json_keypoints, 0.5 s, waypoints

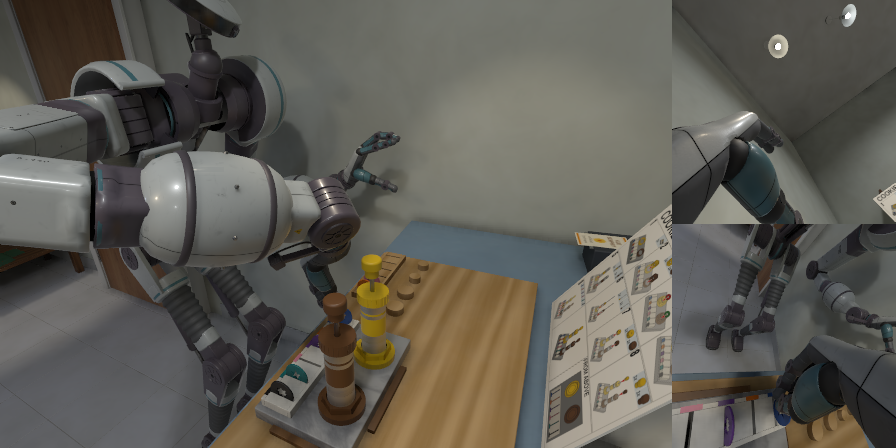R 546 -161 94, 24 9 -97, -76 63 -13, 0, tips 22 54 152, 33 66 153, 9 66 154. L 477 313 249, 100 -1 -2, -2 9 -100, 119, tips 21 14 152, 30 -130 154, 6 -130 154. Base. Camera 876 -690 543, -47 79 -40, 87 49 -5
{"right": {"points": [516.8, -172.2, 209.8, 553.6, -167.6, 95.2, 538.3, -154.9, 92.6], "thumb": [22.1, 54.5, 152.4], "index": [33.3, 65.6, 153.2], "middle": [9.1, 66.2, 153.6]}, "left": {"points": [357.2, 314.0, 250.8, 476.1, 319.2, 179.6, 478.3, 307.1, 318.0], "thumb": [21.4, 13.6, 151.9], "index": [29.9, -129.7, 153.6], "middle": [5.8, -130.2, 154.5]}, "base": [0.0, 0.0, 0.000]}

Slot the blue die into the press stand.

{"right": {"points": [516.5, -172.1, 203.9, 553.4, -167.8, 89.3, 538.2, -155.1, 86.7], "thumb": [19.0, 69.7, 145.8], "index": [31.9, 58.8, 150.7], "middle": [8.3, 56.4, 148.6]}, "left": {"points": [357.1, 313.9, 250.9, 475.9, 319.1, 179.7, 478.1, 307.0, 318.2], "thumb": [21.4, 13.5, 151.9], "index": [29.9, -129.6, 153.6], "middle": [5.8, -130.1, 154.5]}}
